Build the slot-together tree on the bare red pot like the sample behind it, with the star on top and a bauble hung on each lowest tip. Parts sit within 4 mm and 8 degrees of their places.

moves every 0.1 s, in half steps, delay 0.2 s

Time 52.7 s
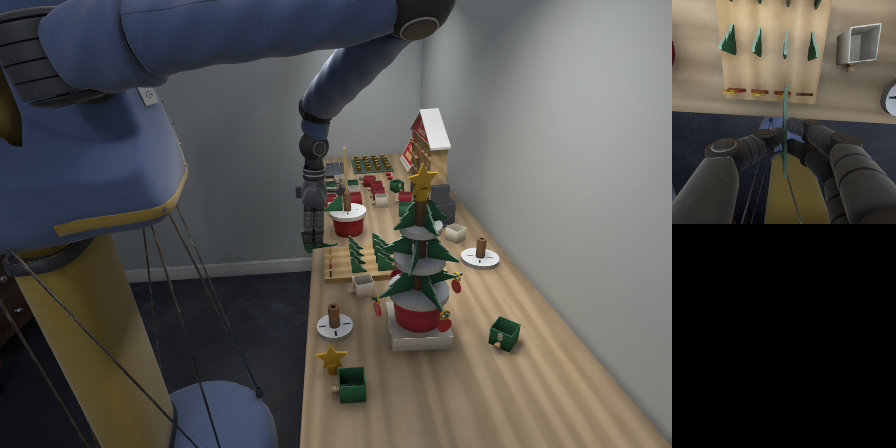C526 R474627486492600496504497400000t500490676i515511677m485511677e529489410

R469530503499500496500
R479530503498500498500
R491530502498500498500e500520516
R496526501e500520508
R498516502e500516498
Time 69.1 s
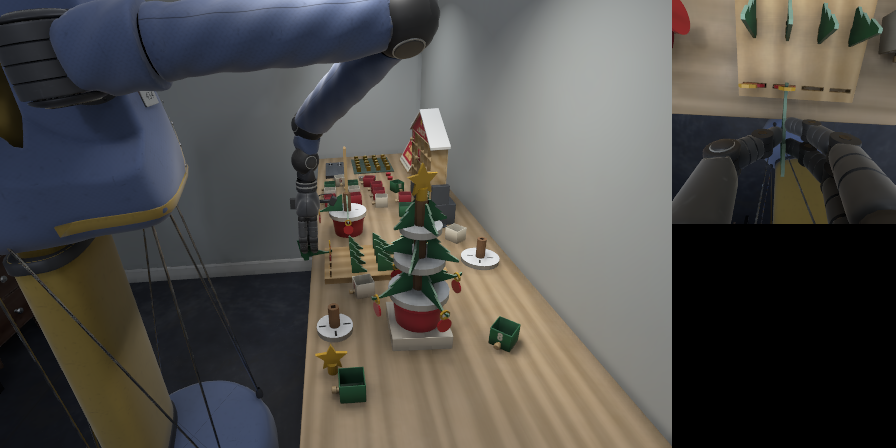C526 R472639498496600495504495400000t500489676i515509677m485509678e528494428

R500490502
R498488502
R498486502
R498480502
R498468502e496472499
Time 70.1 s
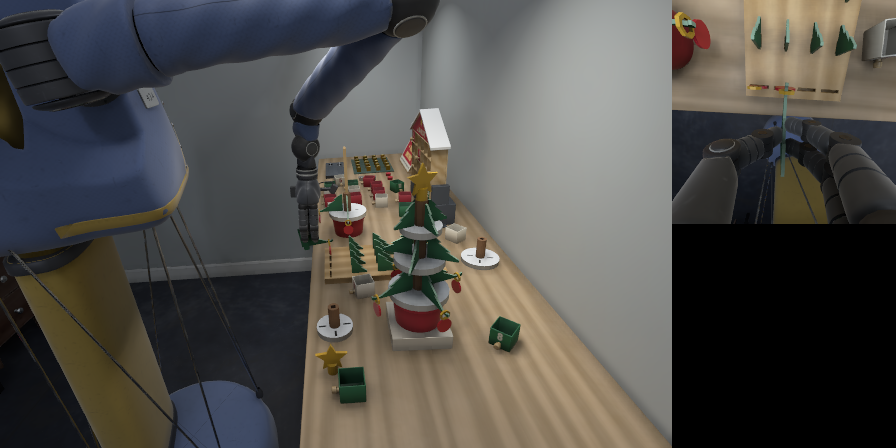C526 R473627497496600495504496400000t500489676i515509677m485509678e527483425

R533462528
R538466531
R537472529
R538476531e497480505
R552474544e495478515
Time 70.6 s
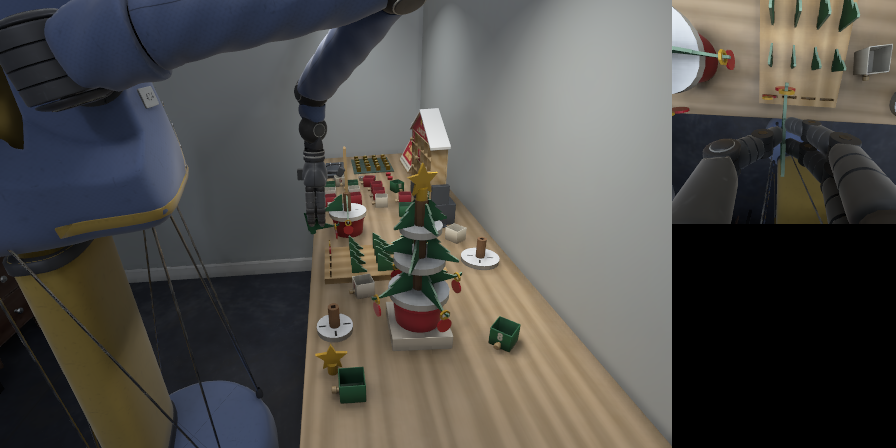C526 R481617504496600495504495400000t500489676i515509677m485509678e526476425

R566472560500502500500e496484520
R571474565e494490527
R568478560e493490531
R554484551500500498500
R542490540
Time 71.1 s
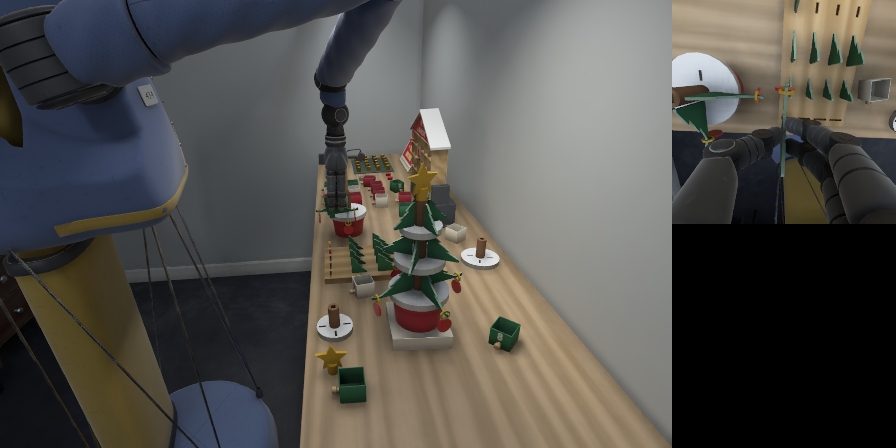C526 R497611518495600495503495400000t500489676i515509677m485509678e524471432

R545492547
R552492561
R551494575
R544500578
R525506563
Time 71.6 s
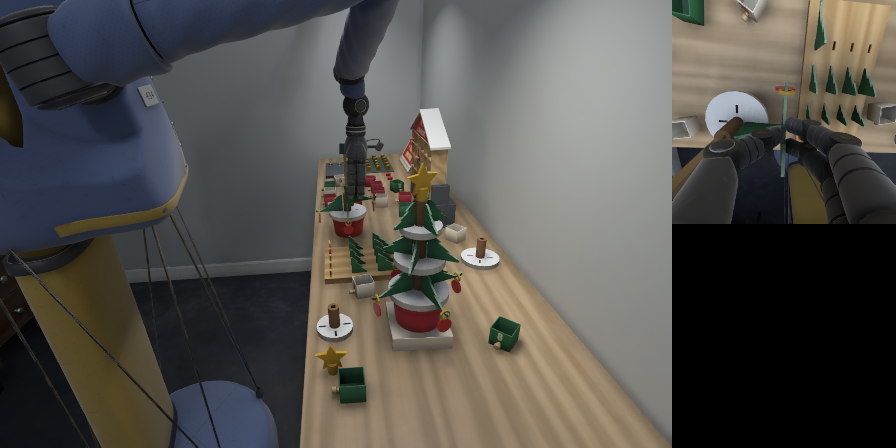C526 R512609532495600495503495400000t500489676i515509677m485509678e522472443

R508508547
R498514545
R495520548
R494526538
R491528521
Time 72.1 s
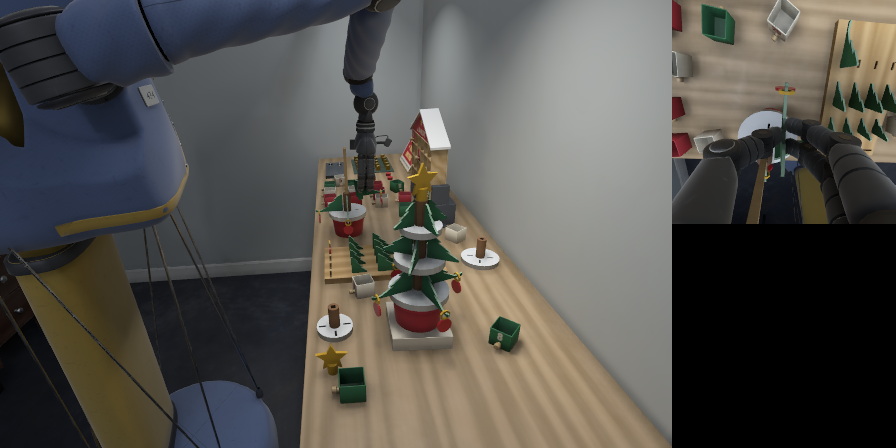C526 R517612548495600495503495400000t500489676i515509677m485509678e519477457

R488530508
R487528501
R492516500e498510508
hold
hold
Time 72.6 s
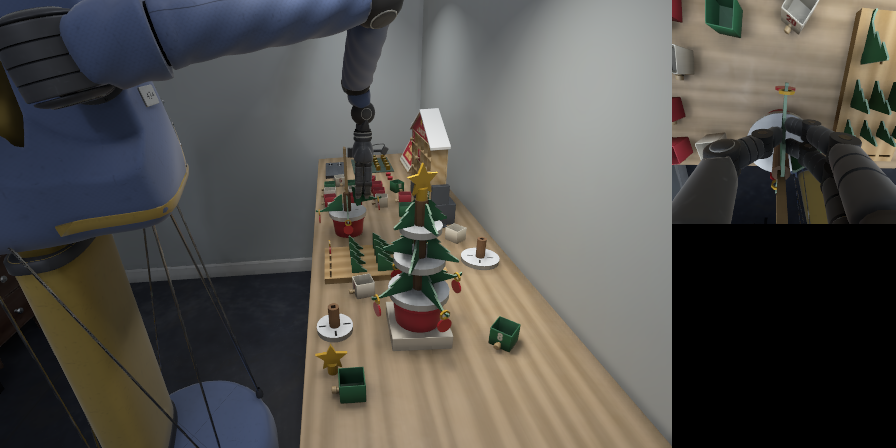C526 R515620552496600495503495400000t500489676i515509677m485509678e519481460

hold
hold
hold
R496502499499502506500
R496504499499502512500
R498506500501500513500
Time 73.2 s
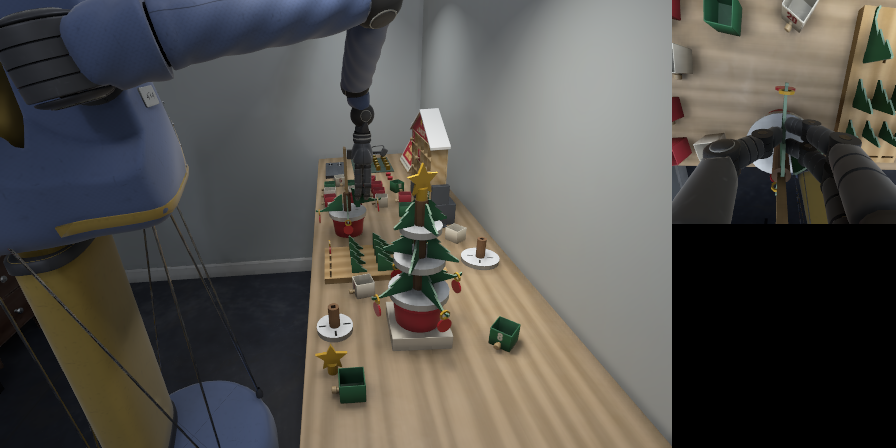C526 R515620552495600495503495400000t500489676i515509677m485509678e519482460

R496506499501500513500t500519491i500486494m500482491
R496508499500500510500
R496508501
R496508501500500502500
R498506502
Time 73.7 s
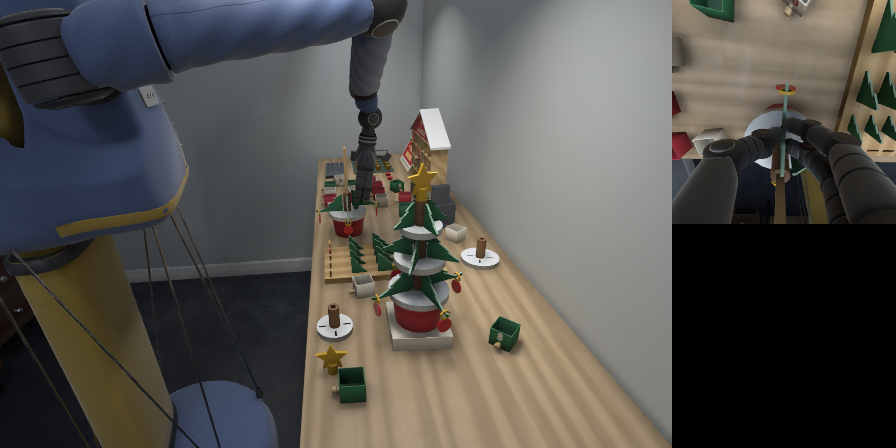C526 R514623552484599495503495400000t500489676i515510677m485509677e520486459

R500508502
R498508502
R498508502500498500500
R498508502
hold
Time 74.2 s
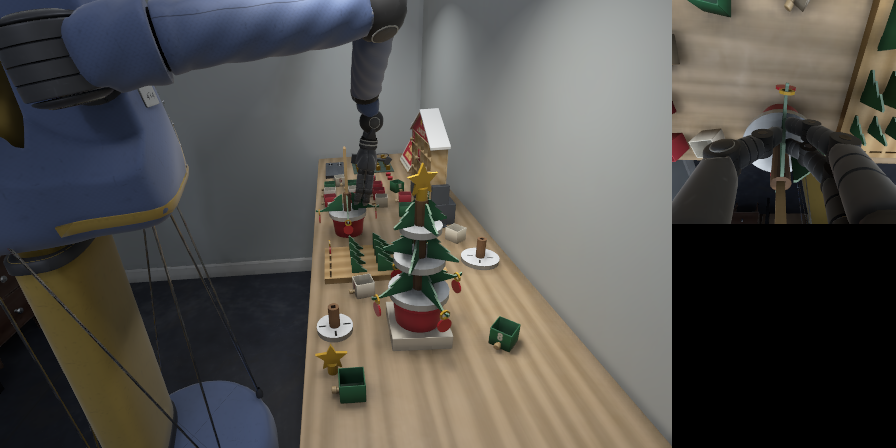C526 R514625552484599495503495400000t500489676i515510677m485509677e520488460

hold
hold
hold
Rt500517492i500487495m500484493
Rt500508497i500494498m500493497
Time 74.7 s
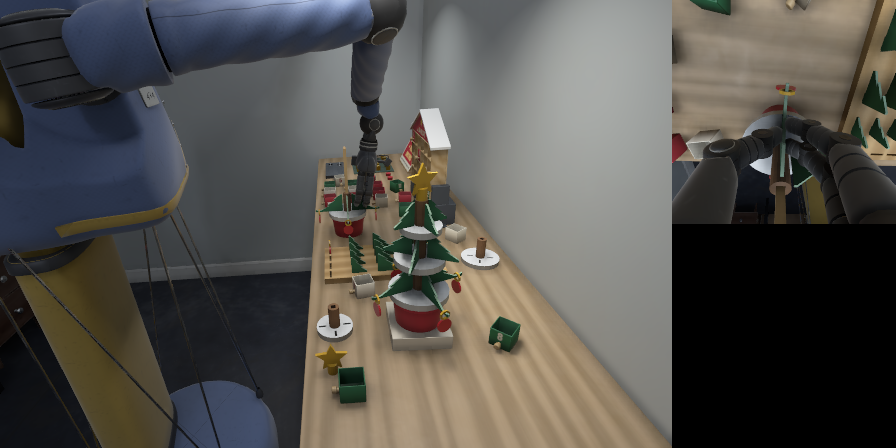C526 R514626552484599495504495400000t500488676i515510678m485509678e520488460

Rt500499500i500501500m500501500
R498496502t500498500i500502500m500502500
R500480502t500497500i500503500m500503500
R502462500t500497500i500503500m500503500
R504450501t500496500i500505500m500505500
R506448501m500505500
R509456498
R510466494500498498500t500499500
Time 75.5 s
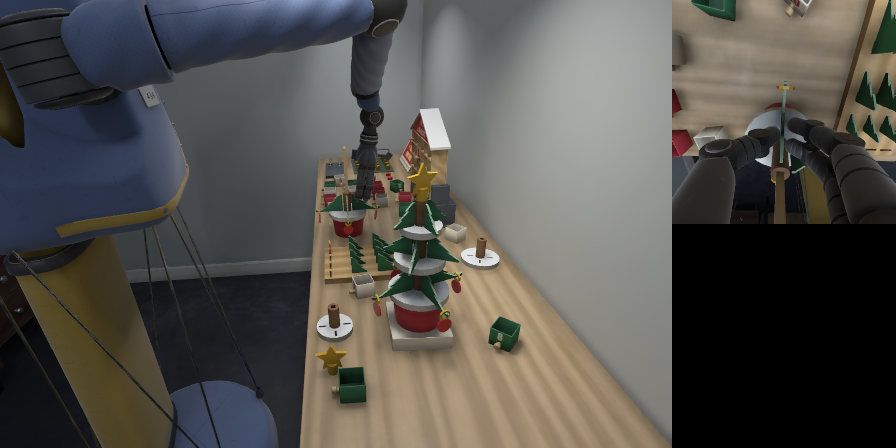C526 R515618552484599495504495400009t500483676i515515678m485514678e520482458

R516476485
R519482478500500498500
R528492467501502496500
R536500457503500497500
R546510443502500498500
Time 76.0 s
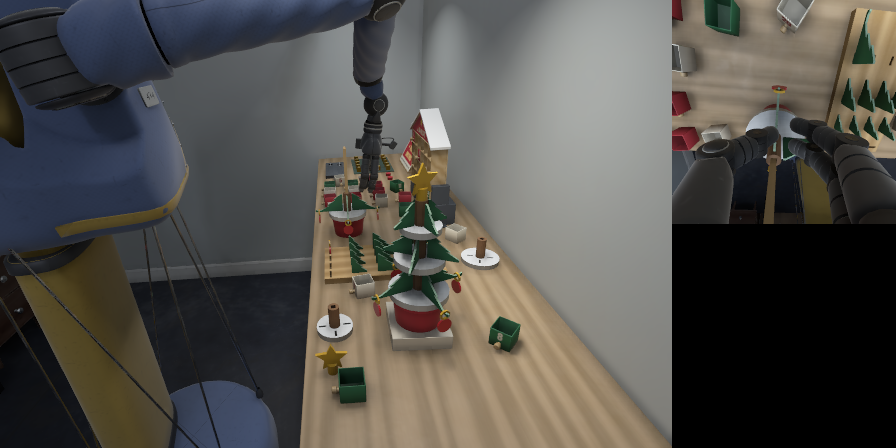C526 R520611548486599496504496400013t500482676i515517678m485517678e521477452

R553518436500500498500
R548518443500500498500
R537516455500500498500
R534516456e507504469
R537518453500500498500
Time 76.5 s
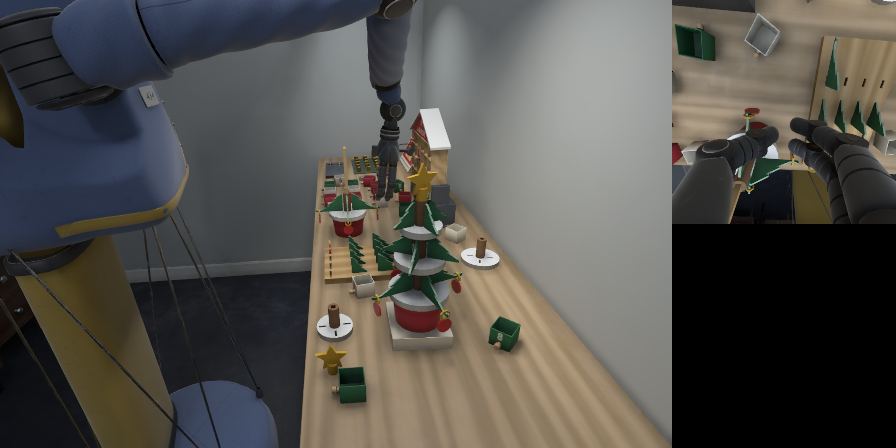C526 R533615533487599497504498400013t500482676i515517678m485517678e525479439

R548526443501500496500
R553532436
R543530446500500498500
R530524466503500497500
R522526474
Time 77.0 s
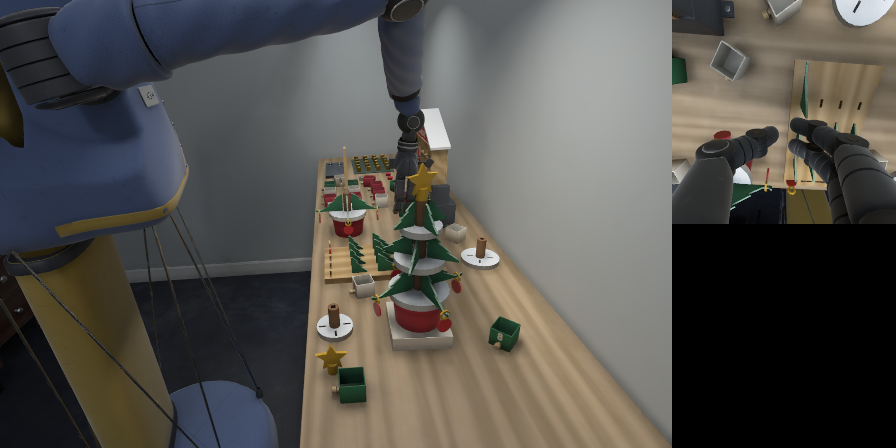C526 R546622518489599498504498400013t500482676i515517678m485517678e527481428

R517528477501500496500
R511530486
R506532493
R500540498
R498546500
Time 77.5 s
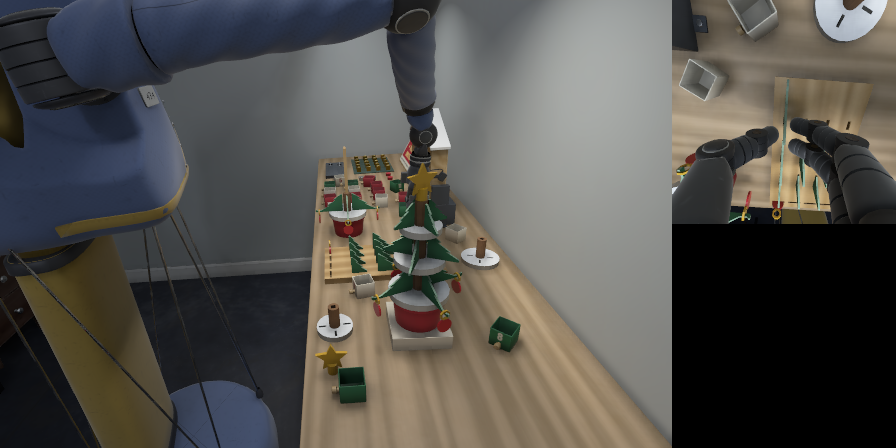C526 R552631512491600500504500400013t500482676i515517678m485517678e528487425

R496544501
R496534501
R498516502
hold
hold
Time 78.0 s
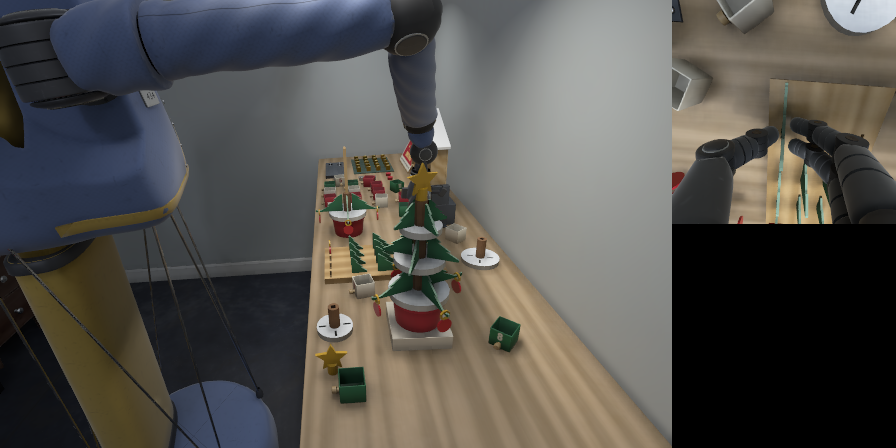C526 R552642512491600499504500400013t500482676i515517678m485517678e528494426

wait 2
R500498502t500504500i500495500m500496500
R502498502
Rt500504500i500495500m500496500
Rt500504500i500495500m500496500
Rt500504500i500495500m500496500
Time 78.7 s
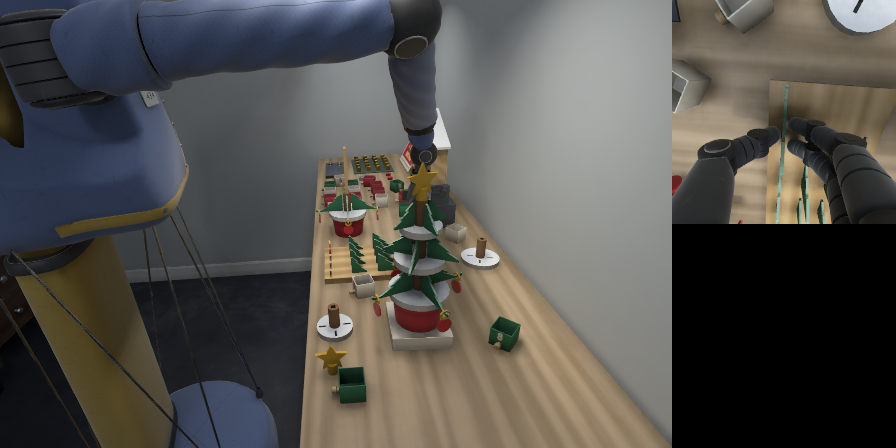C526 R552642512491600500504500400006t500485676i515513678m485514678e528494427

R498496500t500504500i500495500m500496500
R498490500t500503499i500497499m500498499
R498480502t500511495i500492496m500493497
R498466502t500518491i500486493m500487494
R498456502t500520489i500484492m500485493
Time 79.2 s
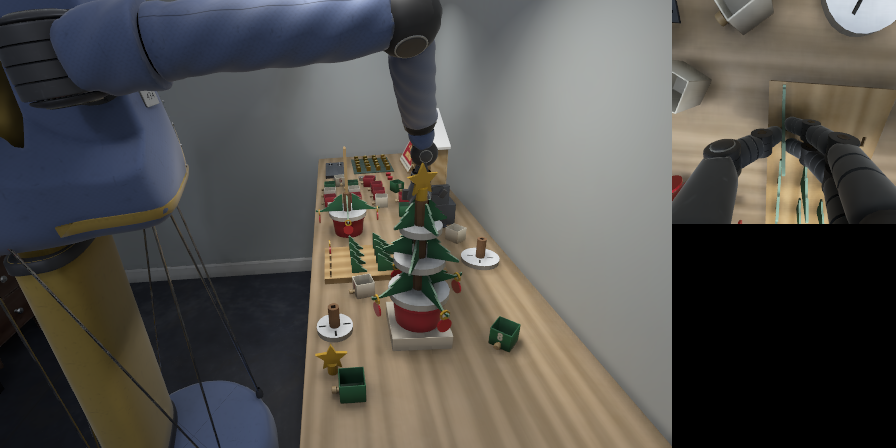C526 R552641512491600500504500400001t500487677i515510679m485511678e528493426

R498454502t500520490m500484493e498472502
R494458501i500484493
R480458500
R466456498498502498500
R456458496499500496500
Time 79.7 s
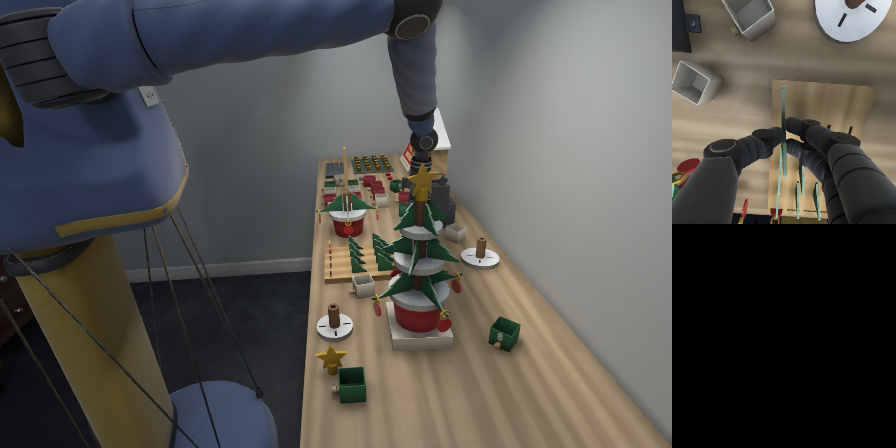C526 R551631512491600500504500400000t500489676i515509678m485510677e528484423

R449464497499500496500
R449470497498500498500
R449476499498500498500
R431478499498500498500
R406482497498500498500e497482495
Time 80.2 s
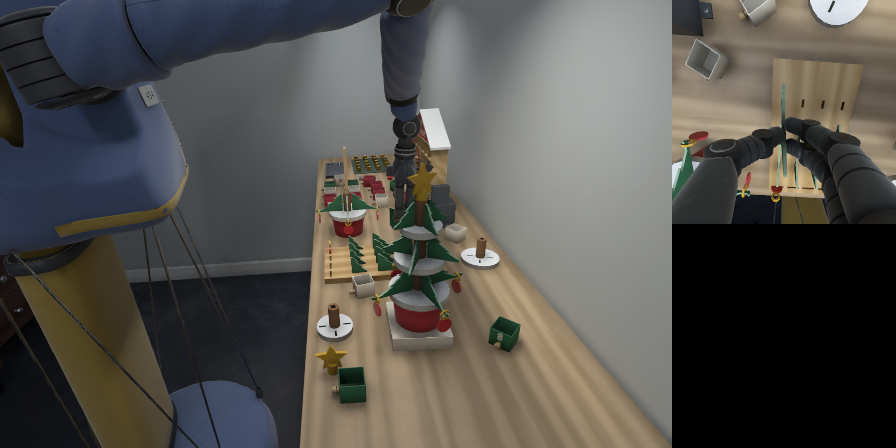C526 R539621510495600499504499400000t500489676i515509678m485510677e527477419

R388490497498500498500
R385498499
R400504500
R418506502
R430508503
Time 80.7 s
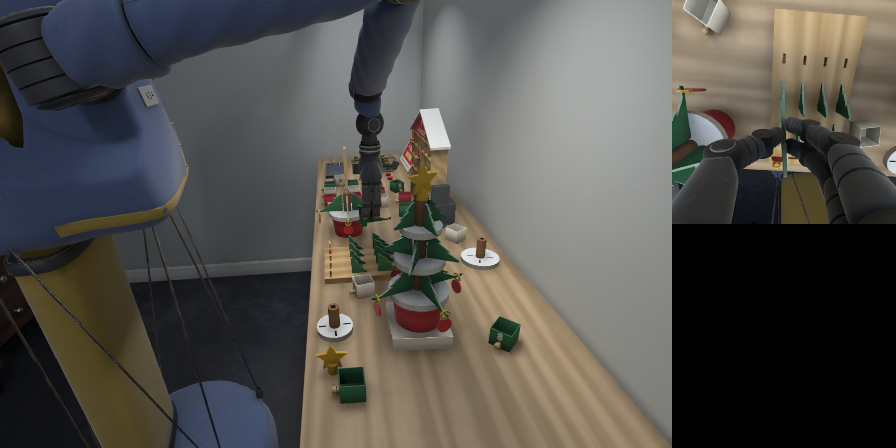C526 R513619509498600498504498400000t500489676i515509678m485510677e527475419

R432508501e500510520
R416512502498500500500e499510531
R397516501e499520541
R393522503498500498500
R401524502
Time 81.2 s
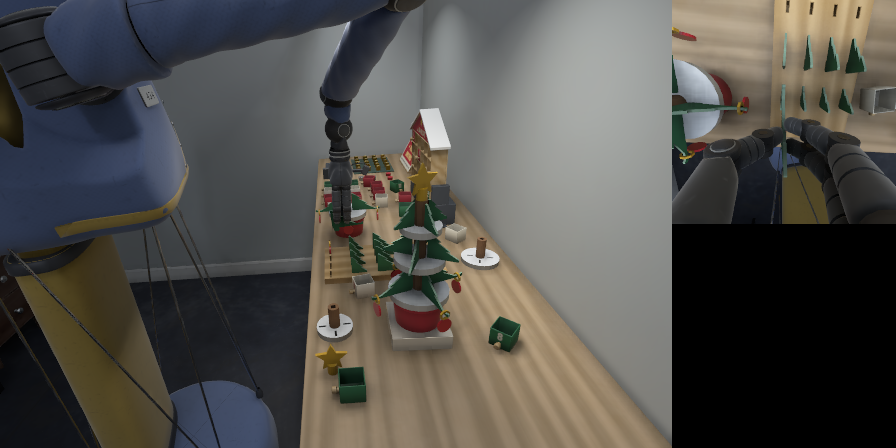C526 R491622508498600498504498400000t500489676i515509678m485510677e526478427

R426524502498500498500
R449520501499500496500
R456524502499500496500
R461530501497500493500
R471532502e493522541
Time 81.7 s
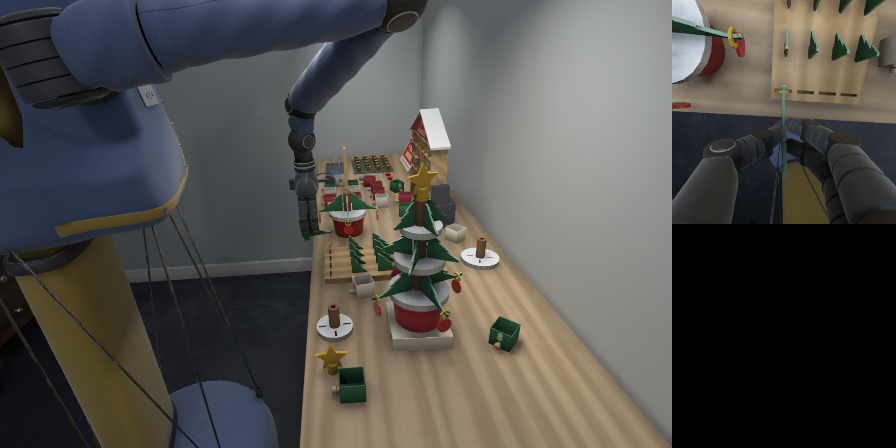C526 R471629508501600497504497400000t500489676i515509678m485510677e525486440

R481530502499500496500e496520526
R491530502
R496528501
R498516500
hold
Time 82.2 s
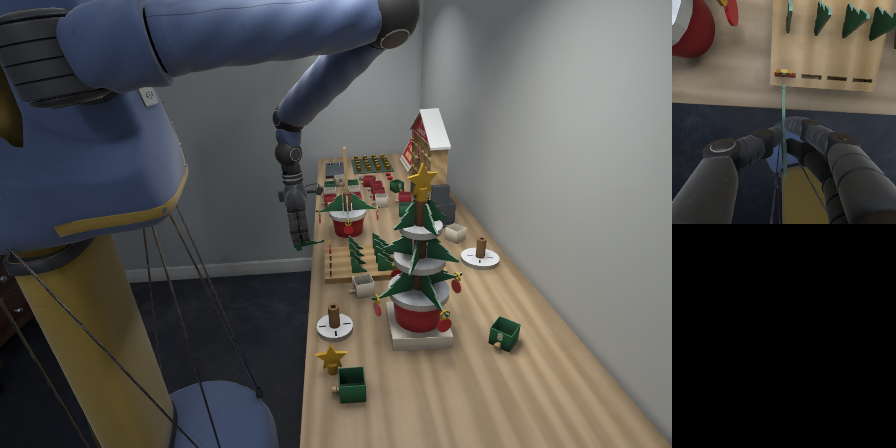C526 R466638508505600496504496400000t500489676i515509678m485510677e524493448

hold
hold
hold
R506498508498506500500
R514498511496510501500
R514498509
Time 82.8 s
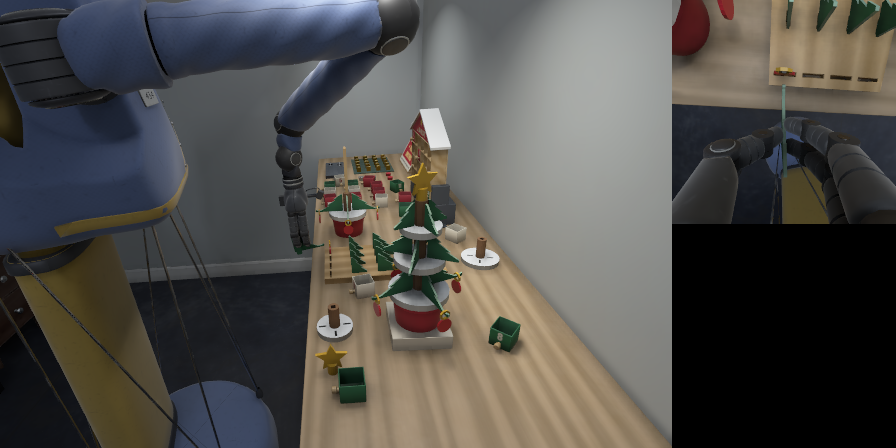C526 R466639508505600496503496400000t500489676i515509678m485510677e524493448

R516496504498502500500
R516496502
R514496501
R512496501
R508496502
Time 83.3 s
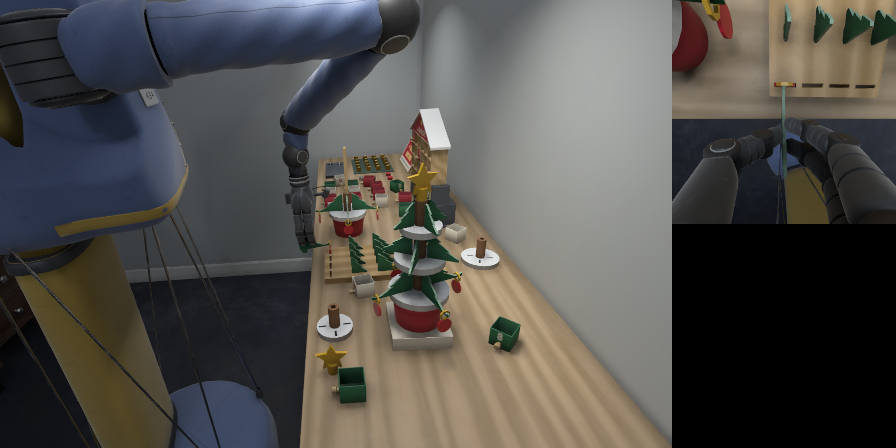C526 R470639510504600494499494400000t500489676i515509678m485510677e524493447

R503496503
R502494502
R500492500
R498488500
R498484502
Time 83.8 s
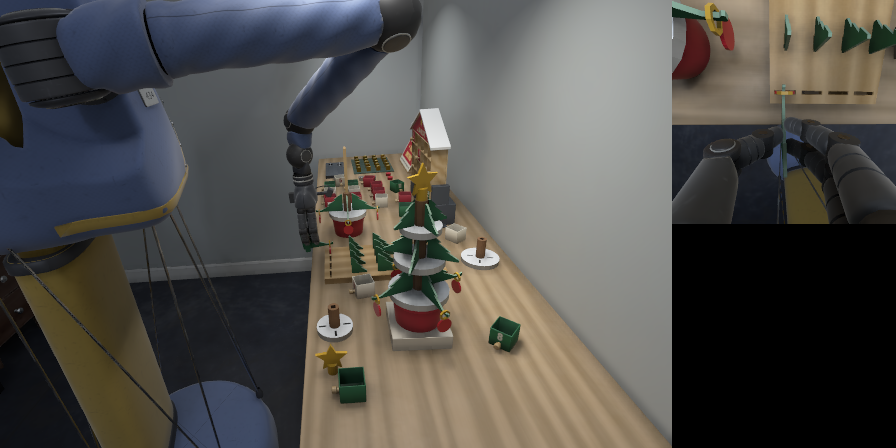C526 R473638510504600494499494400000t500489676i515509678m485510677e524492446

R498480502
R498468502
R498458502
R498456502
R497456503500498500500e498464491
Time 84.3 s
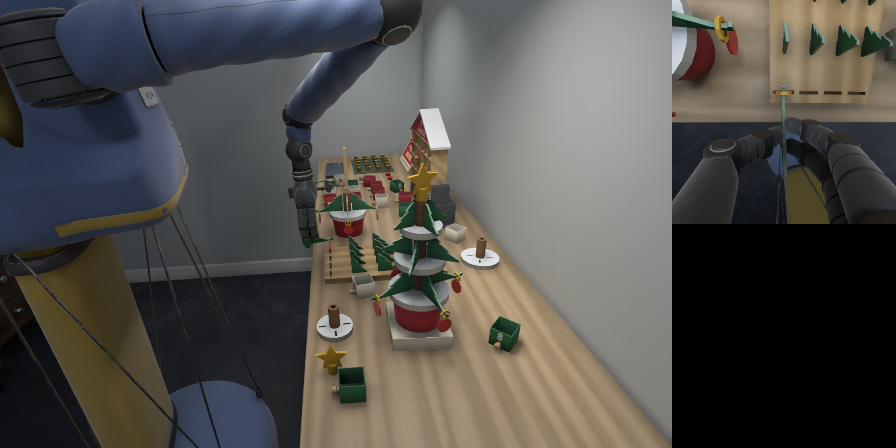C526 R473632510505600494499494400000t500489676i515509678m485510677e524486445

R497456514500490500500e493460503
R494456527500480502500
R490448545500468502500
R488442555500460502500
R489450551498464502500
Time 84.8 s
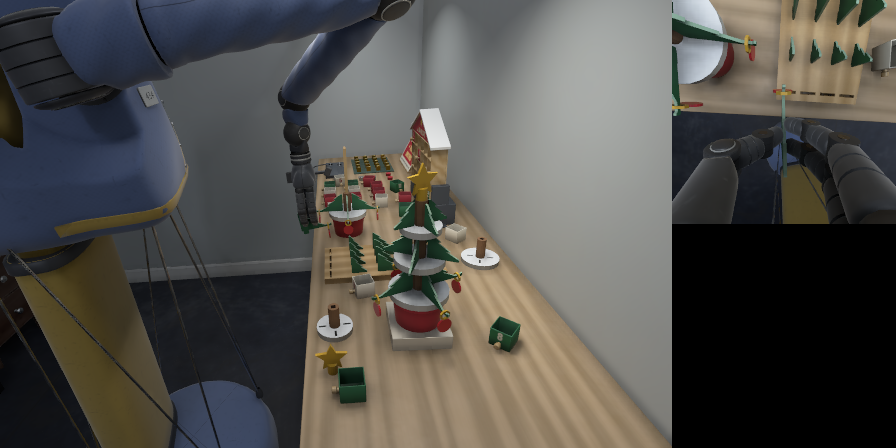C526 R472620514504600494510494401000t500489676i515509678m485510677e522475447

R490462543498468502500
R493462550500464502500
R496458565500454502500
R505460587500444502500e469462555
R512468603499440504500
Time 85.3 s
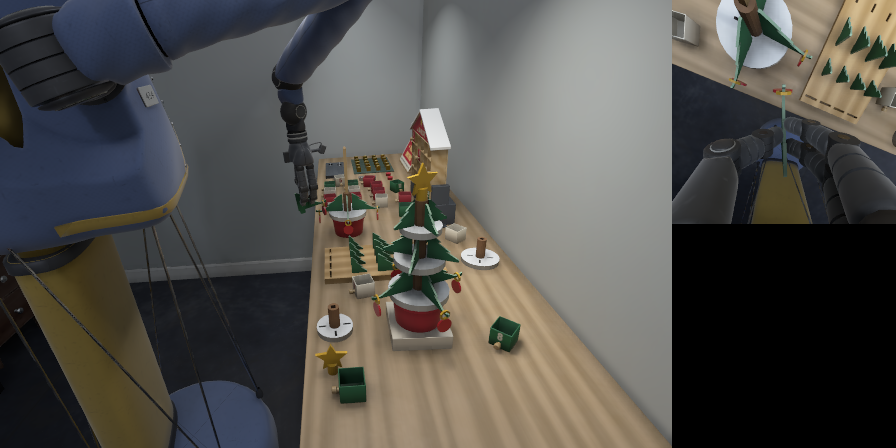C526 R470608528505600495545493411000t500489676i515509678m485510677e516465457

R517480596498446502500
R518492576498458502500
R517498559500468500500
R521502554502470500500
R533508563500462500500
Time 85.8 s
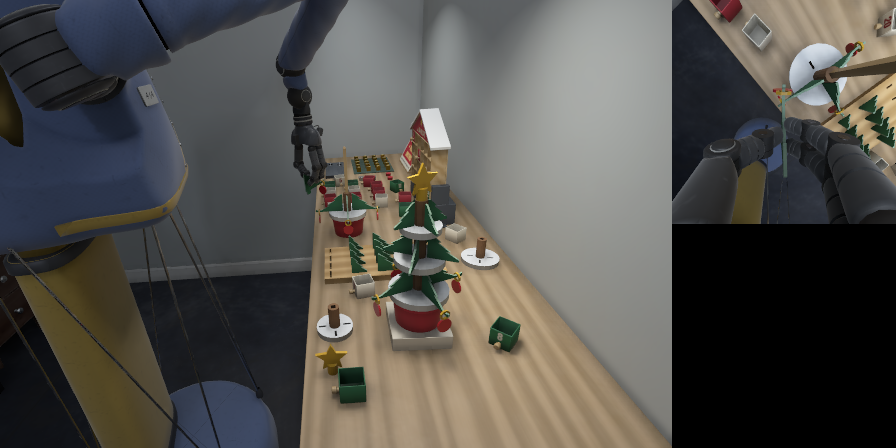C526 R474603551504600494581493442000t500489676i515509678m485510677e508460472

R547512572498454500500
R556520560498454500500
R559522538500460500500
R552520516500472498500
R543518499500482498500
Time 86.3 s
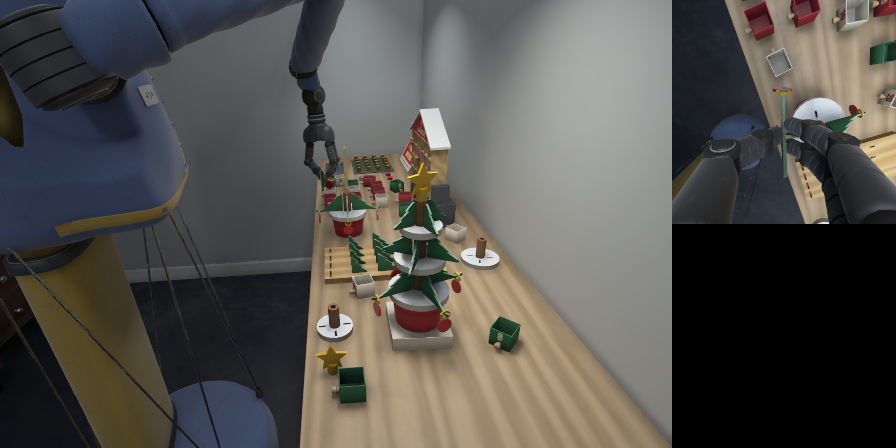C526 R486607568505600494597494477000t500489676i515509678m485510677e502461483

R544522494500482498500
R551528491500480498500
R537530490500486500500
R518528492500492500500
R504528491e514534493
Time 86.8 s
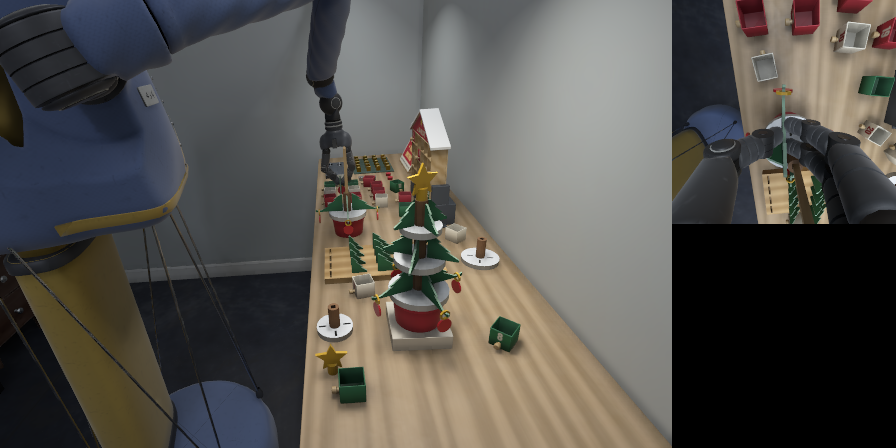C526 R500614568506600495600493496000t500489676i515509678m485510677e503464483

R498526491e522546486
R497516493e517536489
hold
R498498500
hold
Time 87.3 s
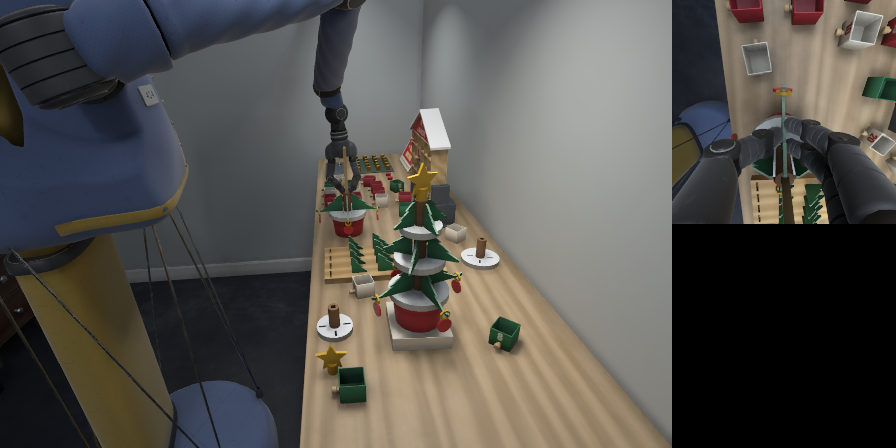C526 R501620566506600495600494499000t500489676i515509678m485510677e506471481

hold
hold
hold
R498498498
R498496498
hold
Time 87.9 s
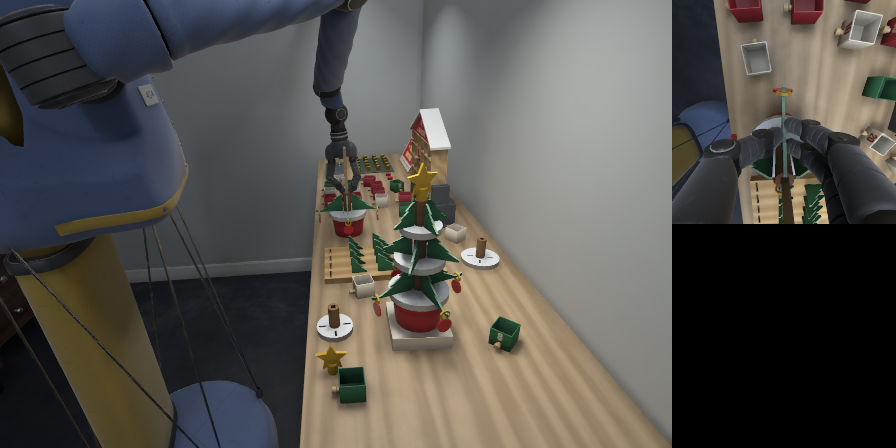C526 R501620566506600495600493499000t500489676i515509678m485510677e506471481

hold
hold
R498500498
R499502494t500518491i500483492m500484492
R500504492498502500500
R500504492
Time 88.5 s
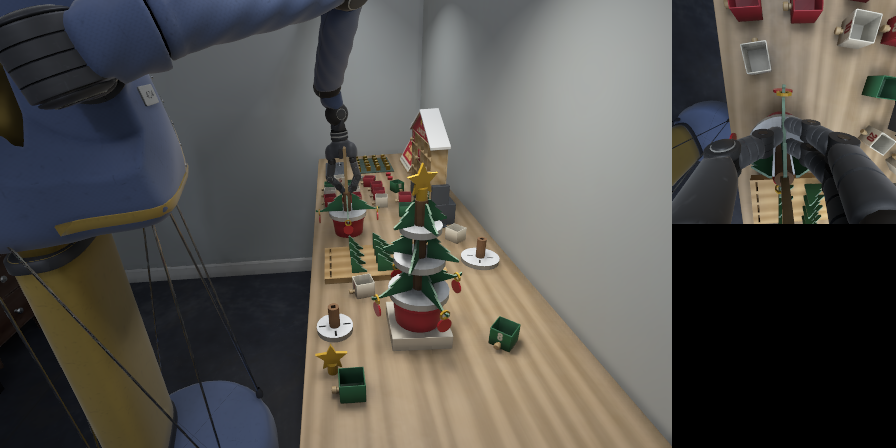C526 R501621565506600495600493499000t500489676i515509678m485510677e507471481

R499504494498500500500
R499504494
R499506496
R498508498
R498510500
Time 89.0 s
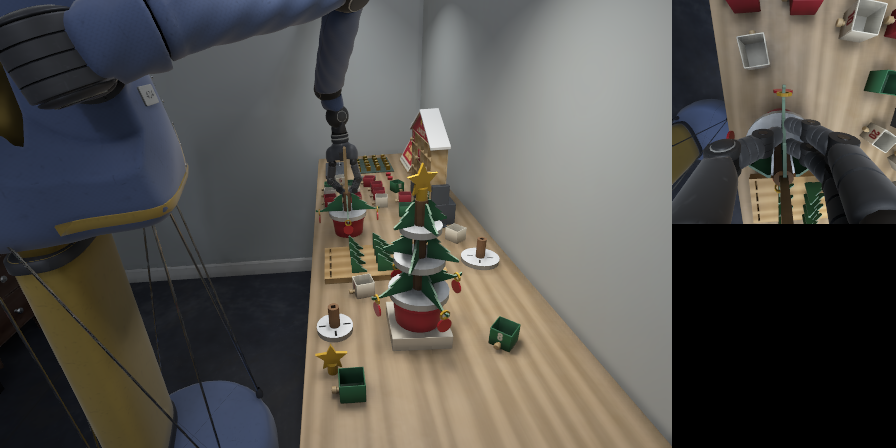C526 R502623564507600494600493498000t500489676i515509678m485510677e507472481

R498510500
R498508500
R498506500
R498504500
R498502500
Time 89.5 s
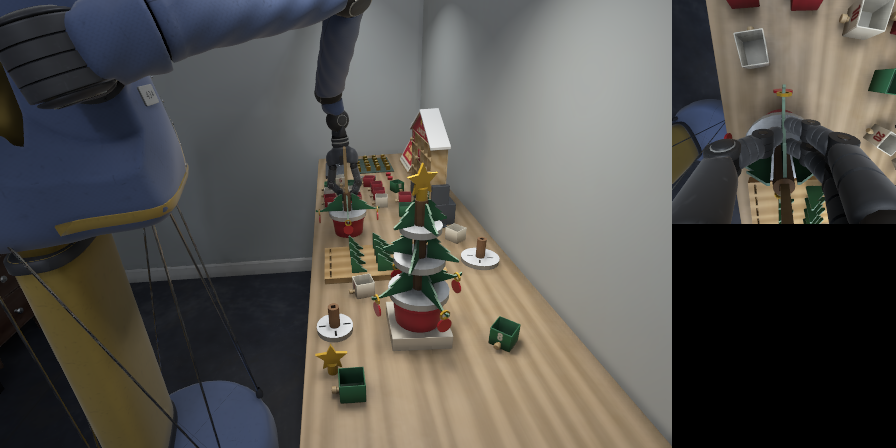C526 R502626564507600494600493498000t500489676i515509678m485510677e507475482

hold
hold
hold
hold
hold
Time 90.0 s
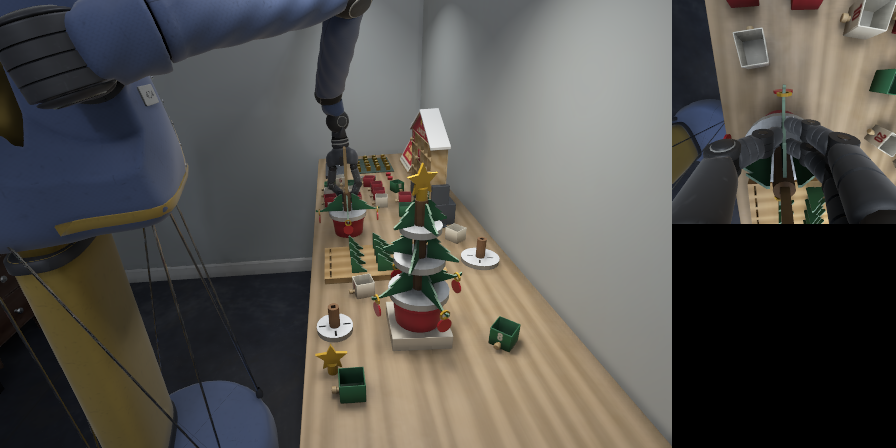C526 R502626564507600494600493498000t500489676i515509678m485510677e507475482

hold
hold
hold
hold
hold
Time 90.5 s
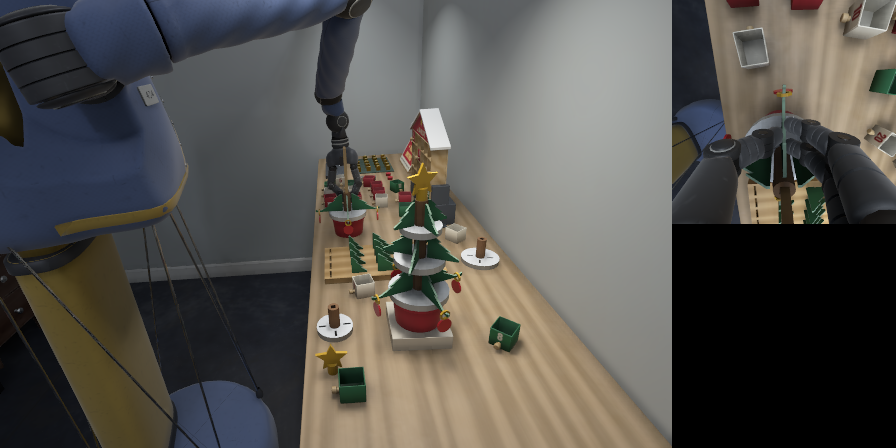C526 R502626564507600494600493498000t500489676i515509678m485510677e507475482

hold
hold
hold
hold
hold
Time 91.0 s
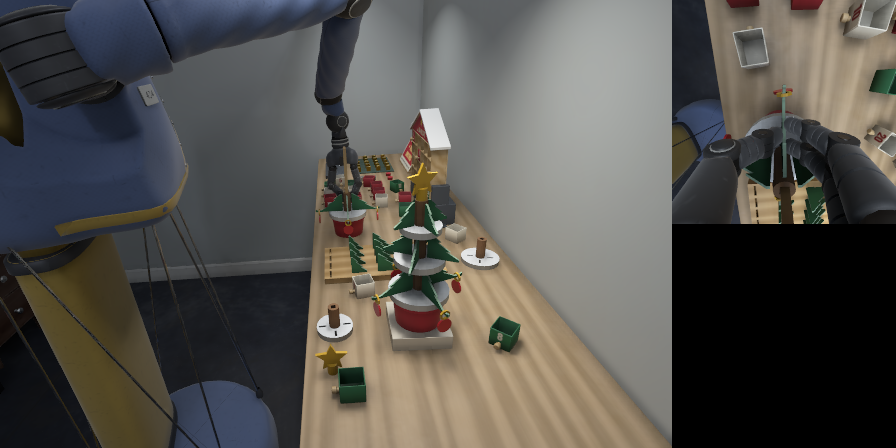C526 R502626564507600494600493498000t500489676i515509678m485510677e507475482

hold
hold
hold
hold
hold
